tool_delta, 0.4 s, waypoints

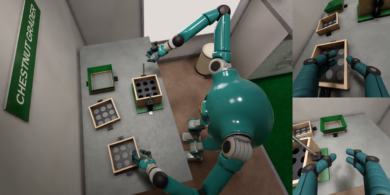R 20 930 802, -76 64 -3, -3 0 100, 24, tips 0 -21 145, 12 20 147, -12 20 147. L -44 1025 182, -47 60 64, 88 37 30, 23, tips 0 21 145, 12 -19 147, -12 -19 147. Base. Camera 1114, 0 88 47, 100 0 0

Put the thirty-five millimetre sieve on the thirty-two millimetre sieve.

R500500500500500500501t500500500i500500500m500500500 L475516544501495503501t500501500i500500500m500500500 B500500500
